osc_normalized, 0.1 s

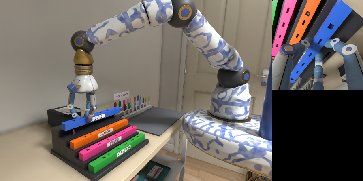R 480 389 128, 2 -1 -100, 100 -3 2, 25, tips 0 -20 151, 17 13 149, -16 13 149. Base. Camera 28 758 325, 53 -83 -18, -84 -55 3

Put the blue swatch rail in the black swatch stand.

[0.005, 0.000, -0.012, 0.000, 0.000, 0.000, 0.86, 0.000, 0.000, 0.000, 0.000, 0.000, 0.000, 0.000, 0.000, 0.000, 0.000, 0.000, 0.000]
